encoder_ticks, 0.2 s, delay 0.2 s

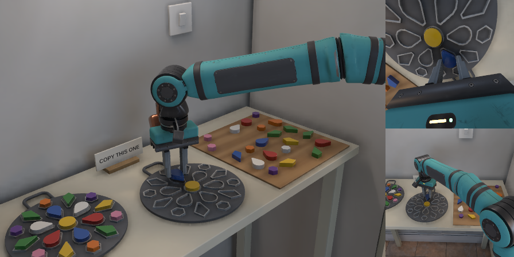R joints -35 19 84 0 77 55, 700 453 37, 0 0 -100, 34 94 0, 30. Camera -45 1062 597, 67 -61 -42, -68 -74 -2
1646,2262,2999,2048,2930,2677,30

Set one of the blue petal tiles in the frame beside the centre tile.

1646,2264,3010,2048,2917,2677,1
